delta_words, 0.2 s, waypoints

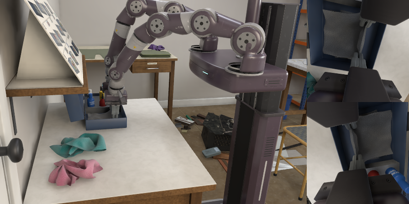R -181 528 1342, 1 98 -21, -97 -4 -23, 4. L -158 529 1242, -8 98 18, 97 4 24, 3. Base. Camera 574, 1 35 94, 100 -3 0

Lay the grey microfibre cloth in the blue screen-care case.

R right 10 down 10 away 2 tipaway 1 tipright 3 open 1 L right 10 down 9 away 2 tipright 2 close 3 B500500500
